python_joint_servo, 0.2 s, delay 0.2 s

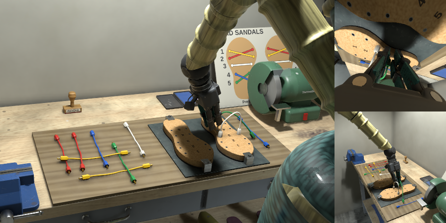R joints 136 -9 -16 101 -12 -39 104, 749 -388 929, -6 -42 -91, 99 -17 1, 13. Torso joints 588. Camera -191 627 1652, 67 -58 -46, -62 -78 8
arm.servo_j([2.374, -0.150, -0.280, 1.758, -0.215, -0.679, 1.808])
arm.gripper.move(0.013)
torso.move(0.588)

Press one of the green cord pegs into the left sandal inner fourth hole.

arm.servo_j([2.372, -0.150, -0.279, 1.757, -0.214, -0.676, 1.808])
arm.gripper.move(0.000)
